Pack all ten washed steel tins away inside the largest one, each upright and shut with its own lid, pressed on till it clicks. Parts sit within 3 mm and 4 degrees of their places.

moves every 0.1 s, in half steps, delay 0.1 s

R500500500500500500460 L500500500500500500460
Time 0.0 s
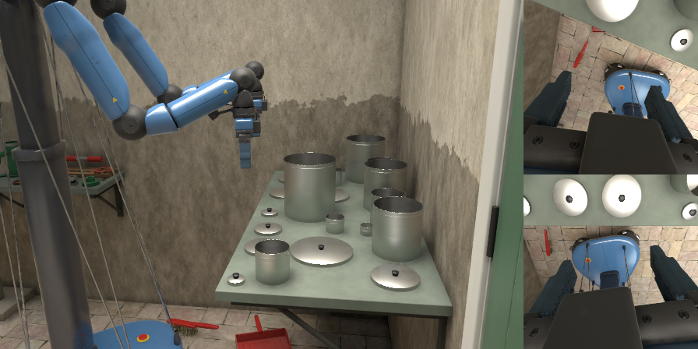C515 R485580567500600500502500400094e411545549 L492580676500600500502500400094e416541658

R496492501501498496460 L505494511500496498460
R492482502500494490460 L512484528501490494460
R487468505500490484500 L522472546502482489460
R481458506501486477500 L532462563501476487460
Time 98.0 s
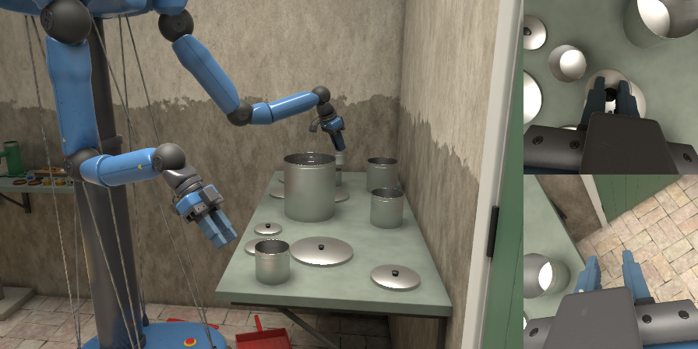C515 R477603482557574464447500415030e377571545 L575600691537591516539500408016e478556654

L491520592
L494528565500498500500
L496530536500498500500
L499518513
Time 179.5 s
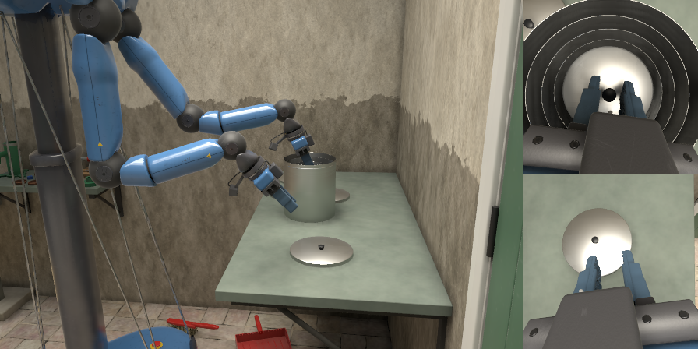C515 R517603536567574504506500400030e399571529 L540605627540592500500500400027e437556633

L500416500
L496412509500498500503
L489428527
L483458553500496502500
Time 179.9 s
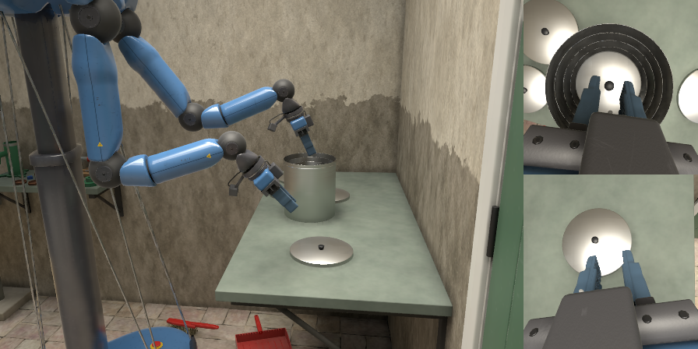C515 R517603536567574504506500400030e399571529 L539587629540591501501500400027e439555633

L475486581500490500500
L468508595500488500500
L465522600500490500500
L466532598500490500500
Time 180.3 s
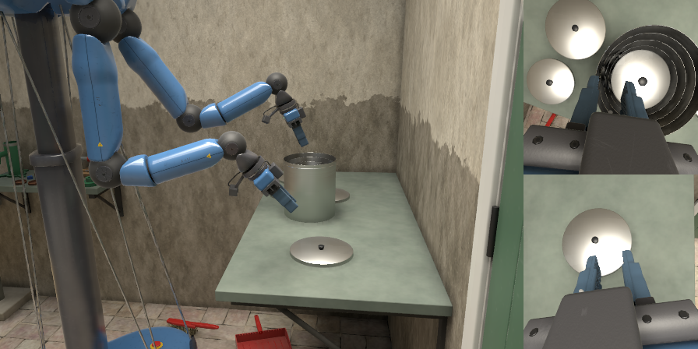C515 R517603536567574504506500400030e399571529 L534585647540592503508500400030e436557639

L467542593500488500500
L470552586502490500500
L472564580502490500500
L477574571500492500500
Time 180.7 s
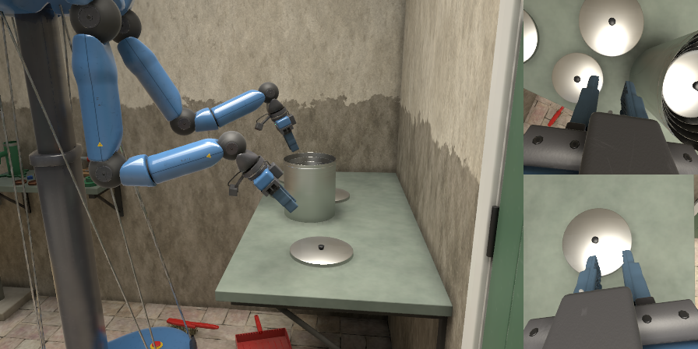C515 R517603536567574504506500400030e399571529 L527595667540591506515500401030e429561645

L479584562500494500500
L482590549500494498500
L486594538
L489584527502498500500
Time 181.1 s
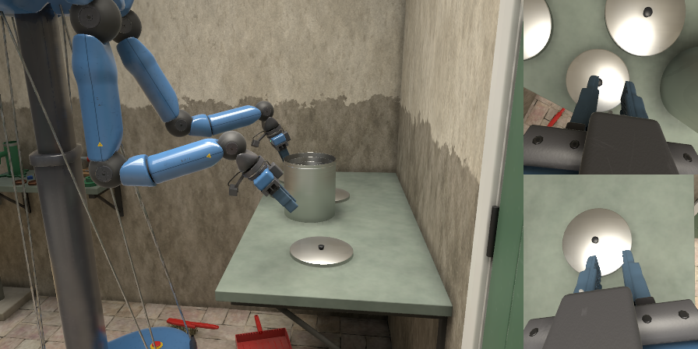C515 R517603536567574504506500400030e399571529 L523614679540591508520499402030e424563649

L495562513502498500500
L499536504
L500514500
L500502500
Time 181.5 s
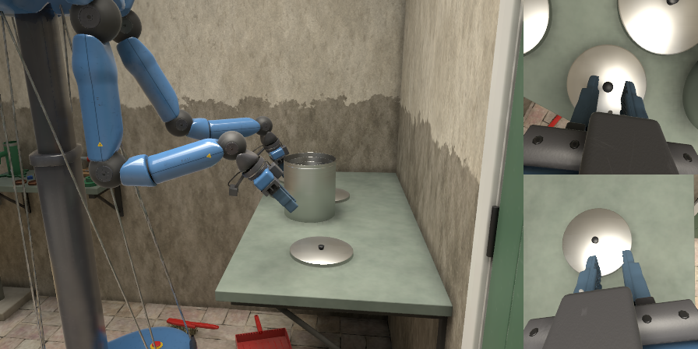C515 R517603536567574504506500400030e399571529 L522626682540591509521500402030e424563650

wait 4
L502500500
hold
hold
hold
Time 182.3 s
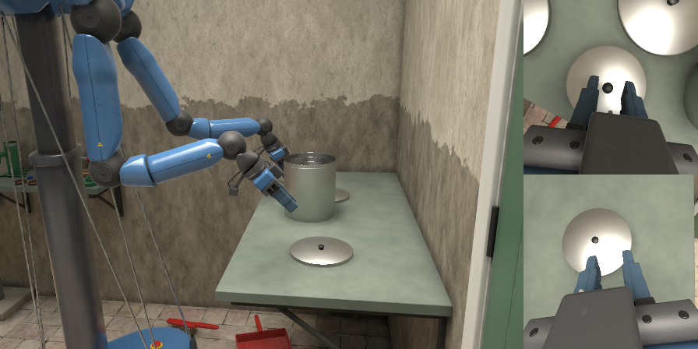C515 R517603536567574504506500400030e399571529 L522627682540591509521500402030e424563650

L500516500
L500532500
L500542500
L500544502
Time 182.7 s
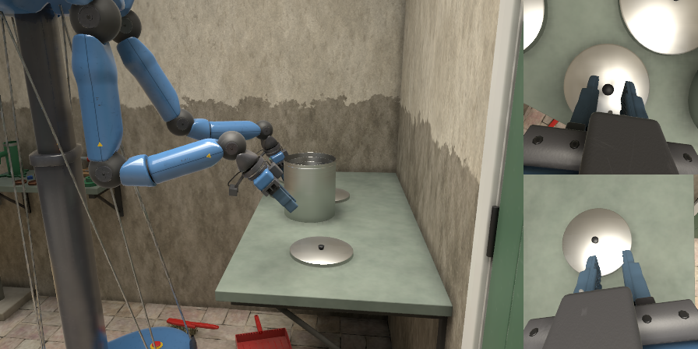C515 R517603536567574504506500400030e399571529 L522630682540591509521500402030e425562650

L500538500
L500526500
L498514500
hold
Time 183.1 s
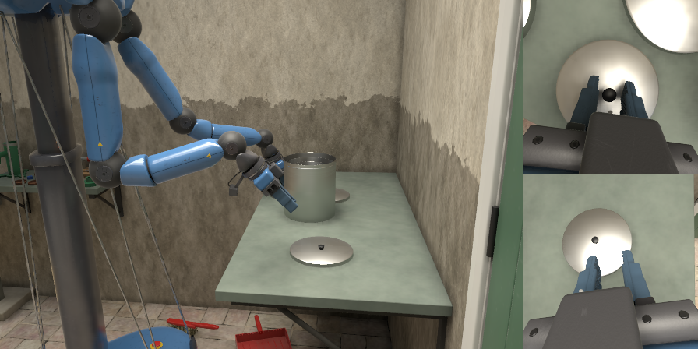C515 R517603536567574504506500400030e399571529 L522639683540591509521500402030e427561651

hold
L500498498500500500470
hold
L500500500
hold
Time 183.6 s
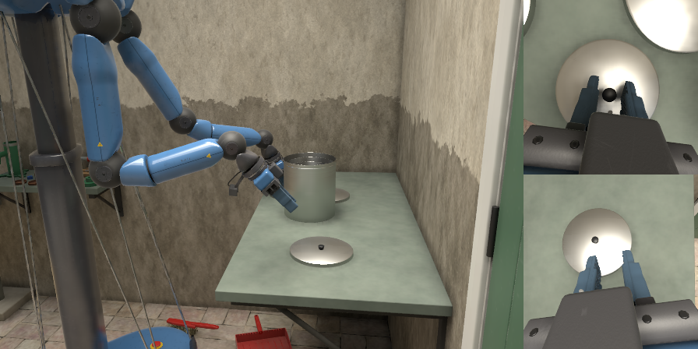C515 R517603536567574504506500400030e399571529 L522639682540591509521500402030e427561651

hold
hold
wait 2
L500476500
L500450500
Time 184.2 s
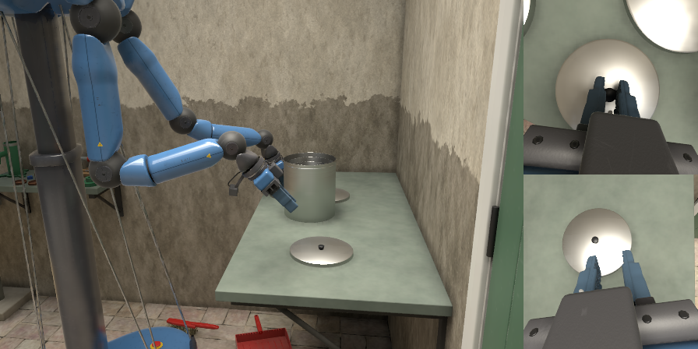C515 R517603536567574504506500400030e399571529 L522639683540591509521500402017e427561651

L500424500
L500404500
L500396498
L501394496
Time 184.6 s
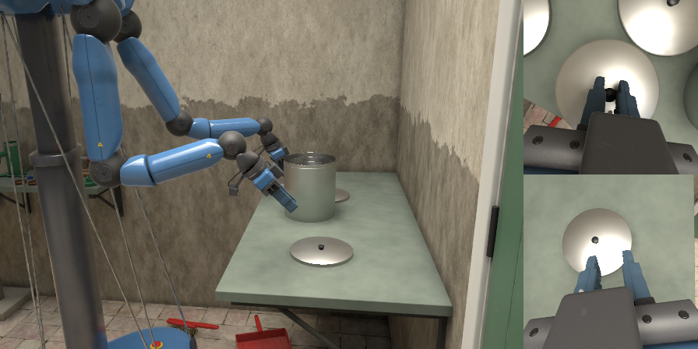C515 R517603536567574504506500400030e399571529 L522623683540591509521500402017e424563650

L504394491
L507394484500502500500
L511398473500504500500
L515408458500504502500
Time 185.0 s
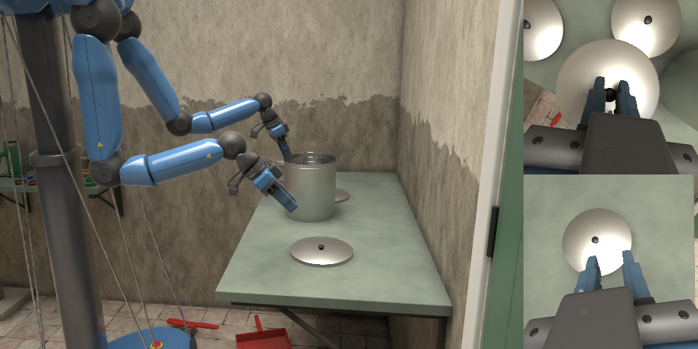C515 R517603536567574504506500400030e399571529 L522600680540591509521500402017e425562649

L521432438500506502500
L528452420500510500500
L531464409500512500500
L532468403498510500500
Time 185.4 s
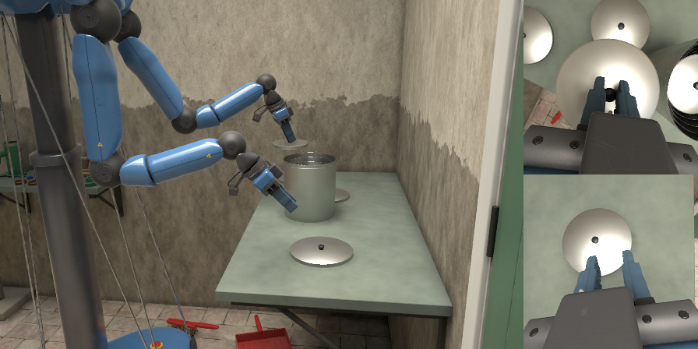C515 R517603536567574504506500400030e399571529 L526585668540591507516501401017e430560646

L532470401498510500500
L532470403500512498500
L530472403500512500500
L529478408500510500500
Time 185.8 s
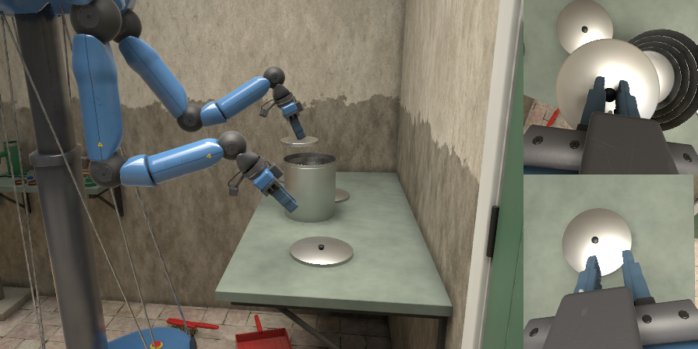C515 R517603536567574504506500400030e399571529 L533579649540591504509500400017e437557639

L526502423500508500500
L518528443498506500500
L509540467498504498500
L504540489500502498500
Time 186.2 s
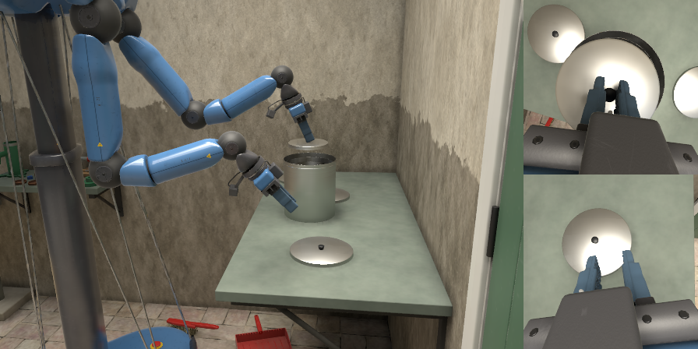C515 R517603536567574504506500400030e399571529 L539578630540592501502501400017e441554633

L500524498
hold
hold
hold
